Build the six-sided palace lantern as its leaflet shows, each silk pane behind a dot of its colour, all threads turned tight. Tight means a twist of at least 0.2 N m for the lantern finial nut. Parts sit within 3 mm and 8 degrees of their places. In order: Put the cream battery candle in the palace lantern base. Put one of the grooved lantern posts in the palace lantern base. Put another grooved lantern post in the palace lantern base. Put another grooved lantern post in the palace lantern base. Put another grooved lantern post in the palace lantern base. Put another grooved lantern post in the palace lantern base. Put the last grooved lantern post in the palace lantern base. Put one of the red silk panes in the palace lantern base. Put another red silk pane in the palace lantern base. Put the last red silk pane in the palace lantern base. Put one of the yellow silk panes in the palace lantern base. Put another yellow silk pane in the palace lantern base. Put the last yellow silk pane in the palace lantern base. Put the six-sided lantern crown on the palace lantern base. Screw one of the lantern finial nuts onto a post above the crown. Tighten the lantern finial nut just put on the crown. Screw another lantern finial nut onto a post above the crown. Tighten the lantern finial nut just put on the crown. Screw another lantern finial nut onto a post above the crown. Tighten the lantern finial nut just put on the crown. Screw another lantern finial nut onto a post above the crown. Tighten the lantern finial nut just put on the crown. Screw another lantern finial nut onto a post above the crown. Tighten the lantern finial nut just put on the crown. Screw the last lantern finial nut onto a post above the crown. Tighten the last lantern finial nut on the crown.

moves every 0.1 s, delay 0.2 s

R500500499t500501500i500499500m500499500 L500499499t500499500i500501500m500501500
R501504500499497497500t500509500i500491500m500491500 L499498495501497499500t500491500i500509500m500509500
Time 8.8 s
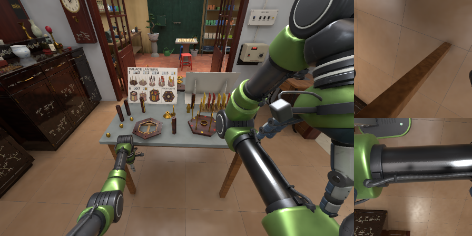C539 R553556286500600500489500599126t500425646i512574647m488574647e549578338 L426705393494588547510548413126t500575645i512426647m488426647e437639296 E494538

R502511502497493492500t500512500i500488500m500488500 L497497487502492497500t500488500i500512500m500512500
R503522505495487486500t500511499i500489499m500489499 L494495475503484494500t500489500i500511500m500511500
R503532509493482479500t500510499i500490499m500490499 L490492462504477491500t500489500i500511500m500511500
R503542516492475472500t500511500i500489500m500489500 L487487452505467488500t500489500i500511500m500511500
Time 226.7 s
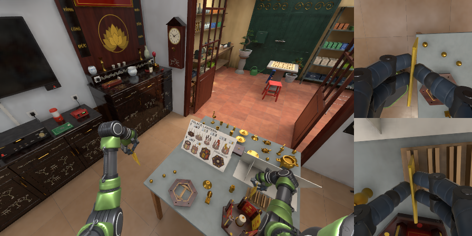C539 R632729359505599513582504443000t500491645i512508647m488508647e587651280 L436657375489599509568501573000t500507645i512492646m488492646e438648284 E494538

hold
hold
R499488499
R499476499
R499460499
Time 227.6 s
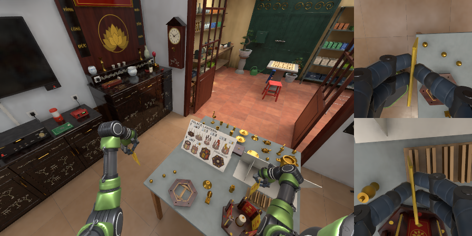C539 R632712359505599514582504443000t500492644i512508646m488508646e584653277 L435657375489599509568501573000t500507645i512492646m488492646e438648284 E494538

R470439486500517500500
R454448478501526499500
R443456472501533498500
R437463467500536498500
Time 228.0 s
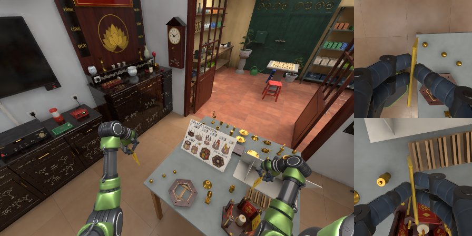C539 R623691355508599513571503429000t500492644i512508646m488508646e576657271 L435657375489599509568501573000t500507645i512492646m488492646e437648284 E494538

R437469464497536499500
R441480461494533499500
R449493462491530500500
R465509471492521500500
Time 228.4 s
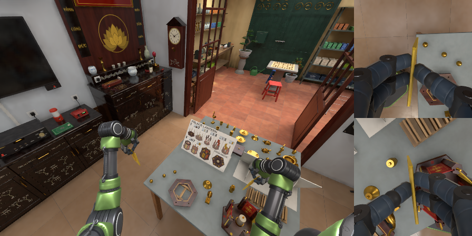C538 R603680343515599505536499407000t500492644i512508646m488508646e562663257 L436657375489599509568501573000t500507645i512492646m488492646e438648285 E494538

R481518483495512500500
R493517493
R498509497
hold
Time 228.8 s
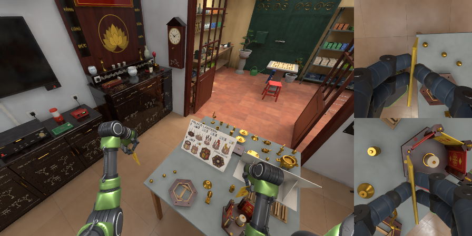C538 R594683335515599495517493402000t500492644i512508646m488508646e557664251 L436657375489599509568501573000t500507645i512492646m488492646e438648285 E494538

Rt500514494i500487494m500487494
hold
R500500499
R500506499499501500500
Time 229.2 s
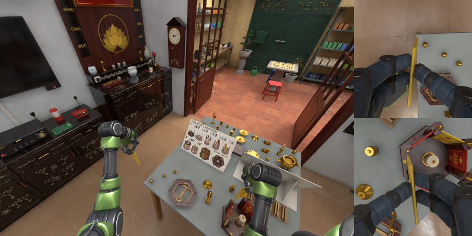C539 R593684335515599495517492402000t500492645i512508646m488507646e556664249 L436657375489599509568501573000t500507645i512492646m488492646e438648285 E494538

R500512499
R500516499
R500517499499500500500
R500512498
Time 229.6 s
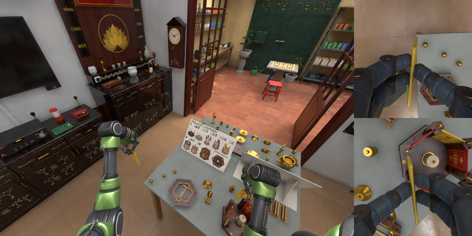C539 R593687335515599494516491402000t500492645i512508646m488508646e556664249 L436657375489599509568501573000t500507645i512492646m488492646e438648285 E494538

Lt500488494i500514493
hold
R499499499
hold
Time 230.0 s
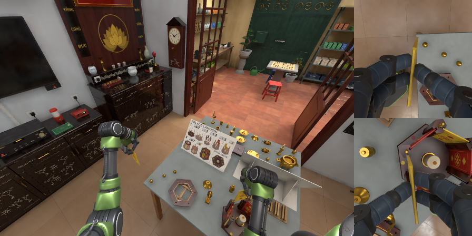C539 R594691335515599493516490402000t500492645i512508646m488508646e555664248 L436657375489599509568501573000t500507645i512492646m488492646e438648285 E494538

hold
R500501499501500500500
R500504499502500499500
R500506499
R500506499
R500505499
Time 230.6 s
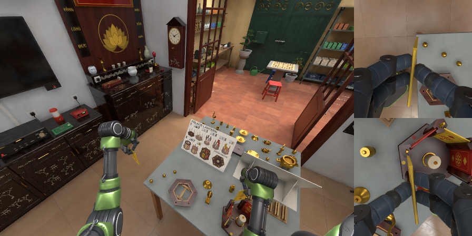C539 R593692335515599494516491402000t500492645i512508646m488508646e555664247 L436657375489599509568501573000t500508645i512492646m488492646e438648285 E494538

R500506499
R500506499
R500506499
hold
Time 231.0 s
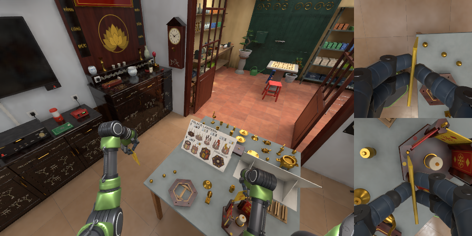C538 R594694335516599495516492402000t500492645i512508646m488508646e554664246 L436657375489599509568501573000t500508645i512492646m488492646e438648285 E494538

hold
hold
hold
hold
R500509498
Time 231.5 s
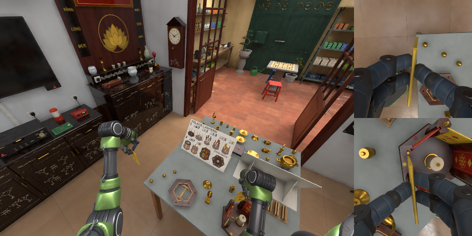C539 R594696335516599495516492402000t500492645i512508646m488508646e554664245 L436657375489599509568501573000t500508645i512492646m488492646e438648285 E494538

R500519498
R499528498
R499531499
R500532499
R500532499
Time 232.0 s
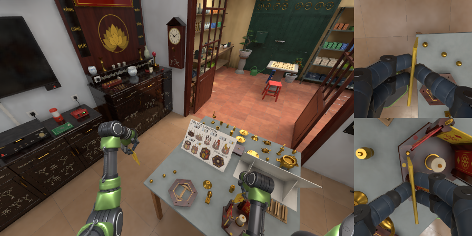C539 R594701335516599494516492402000t500492645i512508646m488508646e554664244 L436657375489599509568501573000t500508645i512492646m488492646e438648285 E494538

R500532499
R500532499
R500531499
R500528499
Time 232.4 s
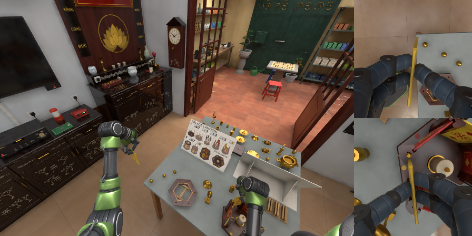C539 R594712335516599494516492402000t500492645i512508646m488508646e553664242 L436657375489599509568501573000t500508645i512492646m488492646e438648285 E494538

R500522499
R500515499
hold
hold
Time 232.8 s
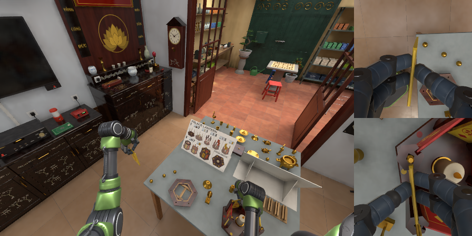C539 R594723335516599494516492402000t500492645i512508646m488508646e553664242 L436657375489599509568501573000t500508645i512492646m488492646e438648285 E494538

R499500499
hold
hold
hold
Rt500510496i500490495m500490496
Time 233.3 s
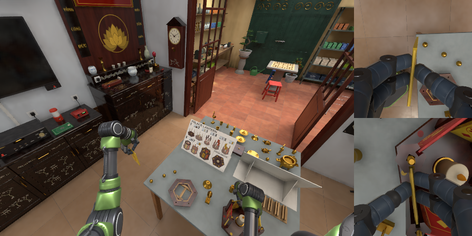C538 R594725335516599495516492402000t500492645i512508646m488508646e553664242 L436657375489599509568501573000t500508645i512492646m488492646e438648285 E494538

Rt500503499i500496499m500497499
R500499499t500499500i500501500m500501500
Rt500498500i500502500m500502500
Rt500497500i500503500m500503500
Rt500496500i500504500m500504500
Rt500488500i500512500m500512500
Rt500481500i500519500m500519500
Rt500475500i500525500m500525500
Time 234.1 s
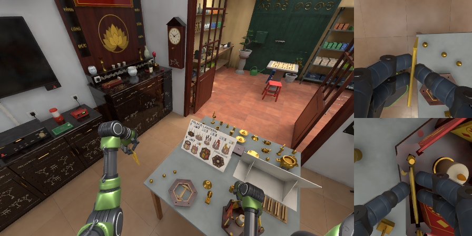C539 R594725335516599495516492402008t500487645i512512647m488512647e553664242 L436657375489599509568501573000t500508645i512492646m488492646e438648285 E494538

hold
hold
hold
hold
